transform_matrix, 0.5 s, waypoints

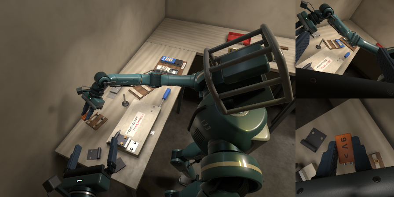R 665 -47 176, 42 47 -77, 81 -58 8, 25. L 461 229 425, 12 -99 -7, -93 -13 33, 110. Base. Camera 273 451 894, 10 -67 -74, -99 -13 -1
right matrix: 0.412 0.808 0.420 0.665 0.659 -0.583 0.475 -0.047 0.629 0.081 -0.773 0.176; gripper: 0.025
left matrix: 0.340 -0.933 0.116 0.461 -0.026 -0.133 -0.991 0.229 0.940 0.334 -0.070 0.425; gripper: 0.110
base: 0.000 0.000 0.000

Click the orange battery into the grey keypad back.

right matrix: 0.412 0.808 0.420 0.665 0.659 -0.583 0.475 -0.048 0.629 0.081 -0.773 0.176; gripper: 0.015
left matrix: 0.340 -0.933 0.116 0.461 -0.026 -0.133 -0.991 0.228 0.940 0.334 -0.070 0.425
base: -0.024 -0.058 -0.092
